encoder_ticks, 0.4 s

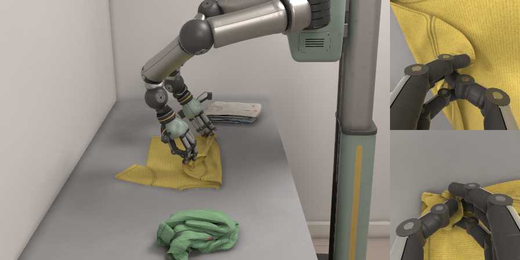R joints 82 7 -127 69 -72 33 53, 417 -111 48, -55 -6 -83, -11 99 0, 1, tips 0 -5 143, 23 2 144, 0 14 148, -23 2 144. L joints 83 27 -118 78 -71 21 -53, 457 195 62, -41 -6 -91, 89 -25 -38, 0, tips 0 -3 140, 23 8 141, 0 -16 149, -23 8 140. Torso joints 836. Base. Camera 200 1886 763, 13 -93 -33, -99 -13 -3
2984,2129,609,2831,1233,2428,2655,1,0,-5,143,23,2,144,0,14,148,-23,2,144,2995,2355,710,2940,1241,2288,1444,0,0,-3,140,23,8,141,0,-16,149,-23,8,140,836,0,0,2048

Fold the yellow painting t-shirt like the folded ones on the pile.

3007,2219,663,3016,1266,2295,2761,0,0,4,139,23,1,144,0,2,144,-23,1,144,3015,2425,749,3074,1233,2228,1573,0,0,-16,130,23,8,141,0,9,139,-23,7,140,836,0,0,2048
